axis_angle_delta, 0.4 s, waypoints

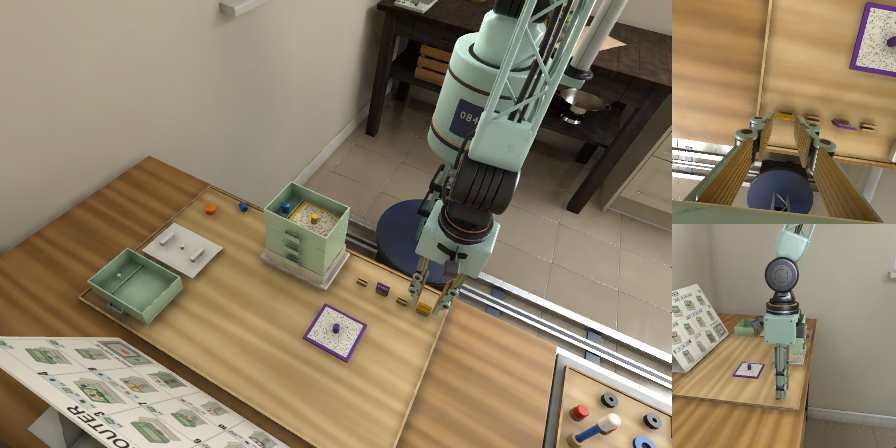R 772 91 50, -1 0 -100, 2 -100 0, 37. Base. Camera 1316 78 784, -63 -26 -73, -47 88 9

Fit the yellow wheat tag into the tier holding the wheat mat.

position: 0.0 0.0 0.0; rotation: -0.43 -0.69 0.58 0.7; gripper: 2.2
